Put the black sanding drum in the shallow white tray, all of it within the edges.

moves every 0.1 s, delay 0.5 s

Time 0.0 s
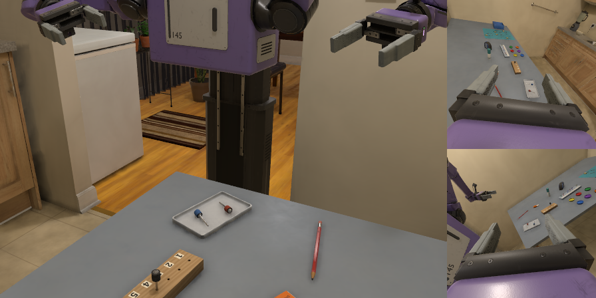C523 R425533494570518431429528435094e375526615 L560534437421530447443493582094e542462478

hold
L497501498
L493504496501498499500
L486508491502497498500
L478512486503495497500
L469517480505493496500e459509496
L461522476506491495500e447513498
L455526472507489494500e444512506
L451529469507488494500e450508516
L450531468508487494500e459503524
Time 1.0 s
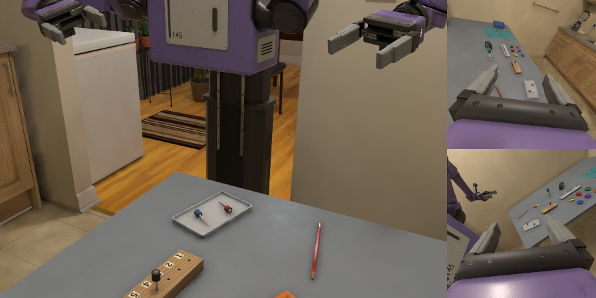C523 R425533494570518431429528435094e375526615 L557536435422531446441493580094e538462477

L450532469508487494500e468500526
L450532469508487493500e474498525
L449532469508487493500e480498522
L449532468508487493500e486499516
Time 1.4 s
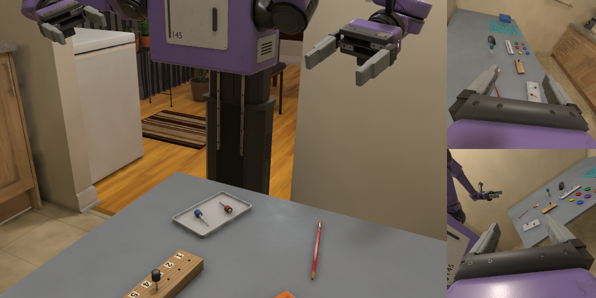C523 R425534493570518431429528435094e375526615 L544543426430539440433491573094e521466478

L449532468508488493500e491500510
L450532469508488493500e494502502
L451533469508488493500e496505495
L451534469508487493500e497509487
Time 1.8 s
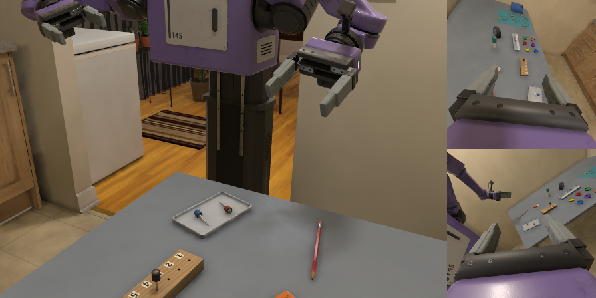C523 R425533494570518431429528435094e375526615 L528553416442549435422490562094e512466486

L451535468509487493500e490516484
L451536469509487493500e481524484
L452537469508487493500e473532484
L455538470508488494500e472537483
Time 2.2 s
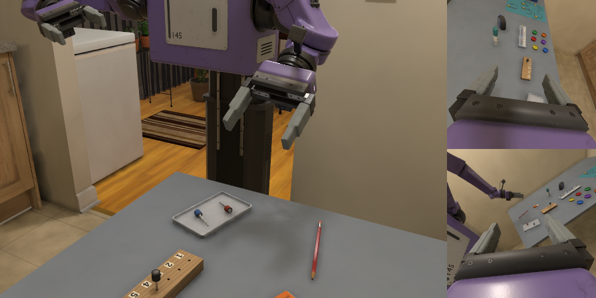C523 R425534494570518431429528435094e375526615 L513563406453558433415491552094e510466487

L459539471507488494500e477539480
L466537474506489495500e484538479
L475534478505491496500e489535480
L483528484504493497500
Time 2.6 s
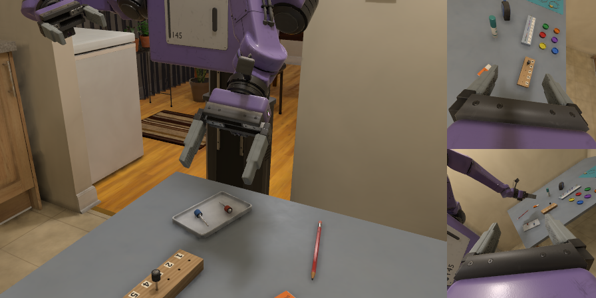C523 R425533494570518431429528435094e375526615 L496576394470568434407494536094e505474481

L491521488503495498500
L496512493
L499506496500498499500
hold
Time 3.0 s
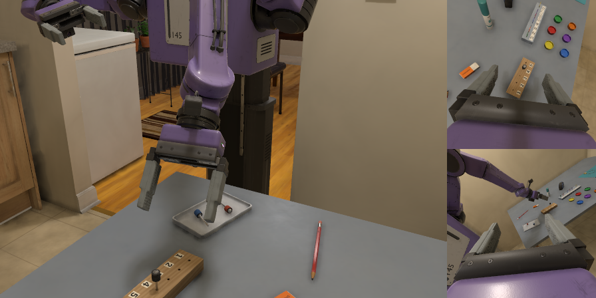C523 R425534494570518431429528435094e375526615 L483589385483575437403498523094e499486475

hold
L500499500500500500500
hold
hold
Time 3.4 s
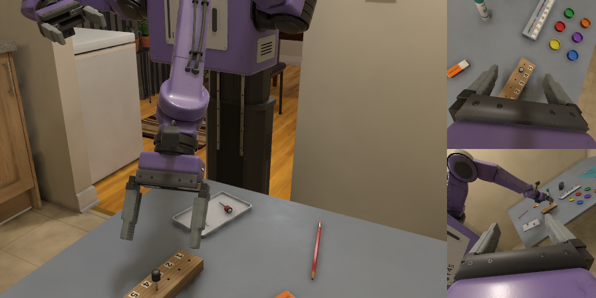C523 R425534493570518431429528435094e375526615 L480596382488578439402500518094e498491471

L500503499500500500487
L499506498500500500474
L498513495
L498518494500500500486
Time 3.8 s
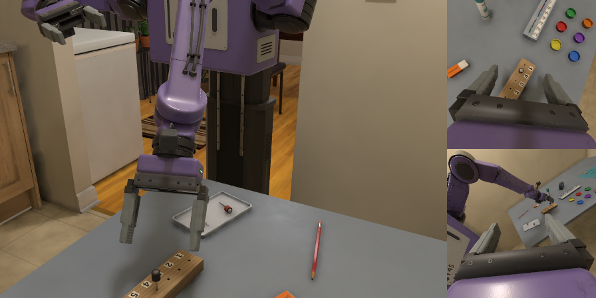C523 R425534494570518431429528435094e375526615 L480596382489578438402500517094e498492471

L498523493
L498523492500501500487
L498519493
L499514495500500500487
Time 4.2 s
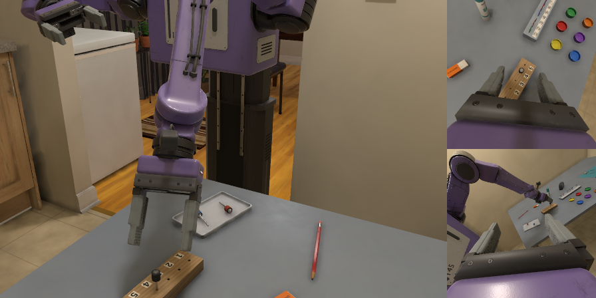C523 R425533494570518431429528435094e375526615 L479597381489578438402500518068e497493470

L500509497
L500506498
hold
hold
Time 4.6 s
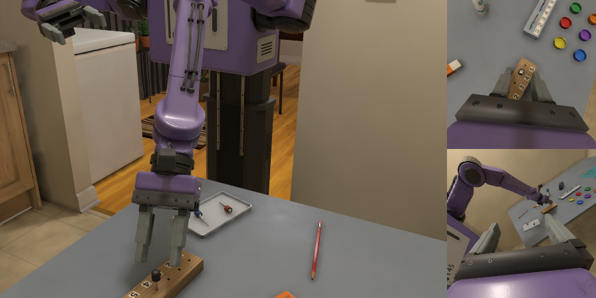C523 R425533493570518431429528435094e375526615 L479604379489578439402500518041e497498468

hold
L500500500500500500472
hold
hold
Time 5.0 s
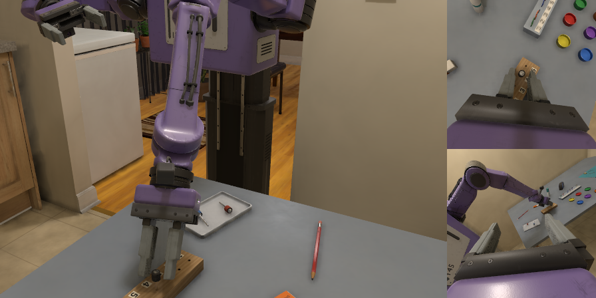C523 R425533494570518431429528435094e375526615 L479608378489578439402500518028e496502467

hold
hold
hold
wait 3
L500498500
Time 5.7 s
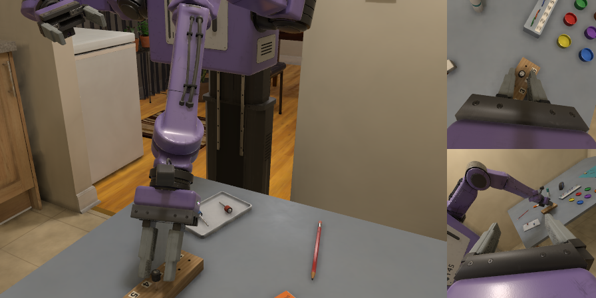C523 R425533494570518431429528435094e375526615 L478608378489578439402500518028e496503467

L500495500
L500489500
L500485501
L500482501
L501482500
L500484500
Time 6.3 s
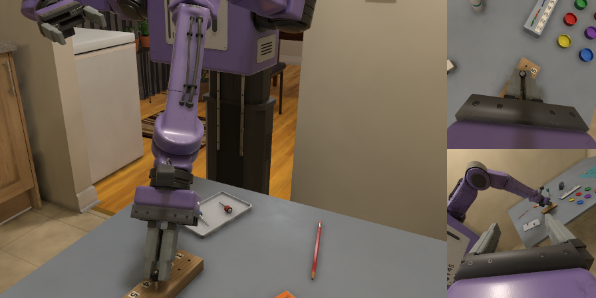C523 R425534494570518431429528435094e375526615 L478608377489578439402500518012e497502467

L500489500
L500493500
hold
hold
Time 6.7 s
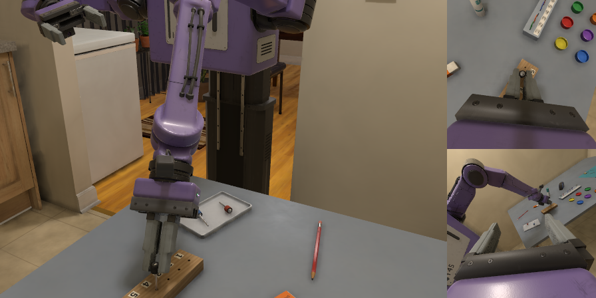C523 R425533494570518431429528435094e375526615 L478603378489578438402500518013e498498467

hold
hold
L500500501501498505500
L500500502502496509500
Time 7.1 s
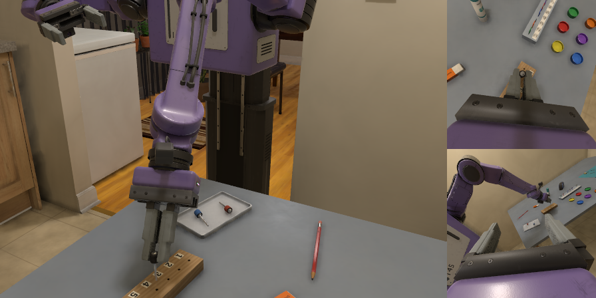C523 R425533494570518431429528435094e375526615 L478599378489578439402500518012e500495467

L501500505503494515500
L502500509505493519500
L503500514507491521500
L504500518508491522500e523485492
L505500523509491521500
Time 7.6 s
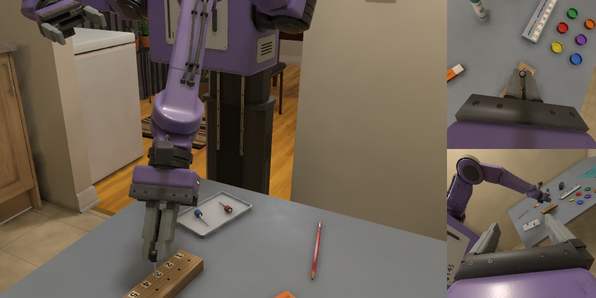C523 R425534494570518431429528435094e375526615 L478599378489578439401499517012e500495467

L507500526511491521500
L508501530512491520500
L510501532513490520500
L510501535514491519500
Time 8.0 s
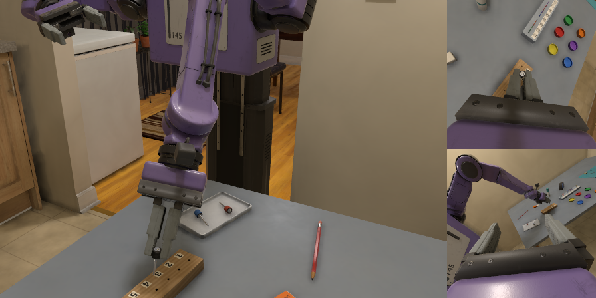C523 R425533494570518431429528435094e375526615 L479599381477578442403477507012e507491464

L511502537515491518500
L511502539516491517500
L512502540517491516500
L512503541518491516500
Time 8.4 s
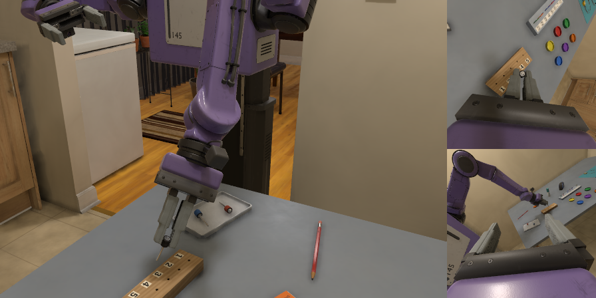C523 R425534494570518431429529435094e375526615 L481599388466578447410457495012e514487462

L512504541519491515500
L512505540520491514500
L513506539521491512500
L512505538521491511500
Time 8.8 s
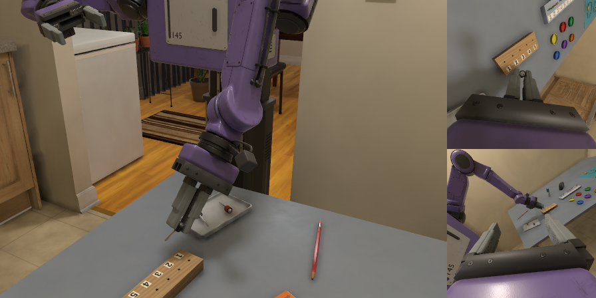C523 R425533494570518431429528435094e375526615 L485600400455577455422442477012e529483459

L512506537521491510500
L511507535522491509500
L510508533522491508500
L509509529523491507500
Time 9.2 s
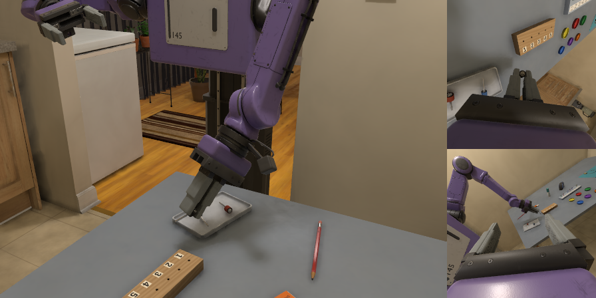C523 R425533494570518431429528435094e375526615 L489601414445577467438436454012e553485456

L508509526523491506500
L507510522523492504500
L506511518523492503500
L504511513523491502500
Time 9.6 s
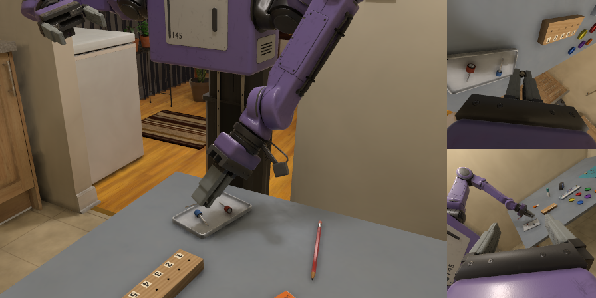C523 R425533494570518431429528435094e375526615 L493603425440577477450442436012e569491457

L503511509524491500500
L502512505524491499500
L501511502522492498500
L500511500518493498500
